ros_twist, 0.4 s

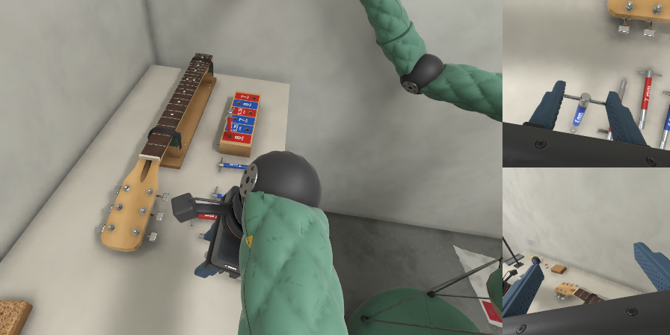R 879 210 459, 5 100 -7, 100 -6 -1, 110. L 503 582 95, 30 30 -90, 71 -70 0, 50. Camera 323 673 527, 50 -45 -74, -61 -79 8

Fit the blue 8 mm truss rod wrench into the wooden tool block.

right_twist: {linear: {x: 0.000, y: 0.000, z: 0.000}, angular: {x: 0.00, y: 0.00, z: 0.00}}
right_gripper: {position: 0.110}
left_twist: {linear: {x: 0.017, y: -0.020, z: 0.064}, angular: {x: 0.02, y: -0.02, z: -0.02}}
left_gripper: {position: 0.040}
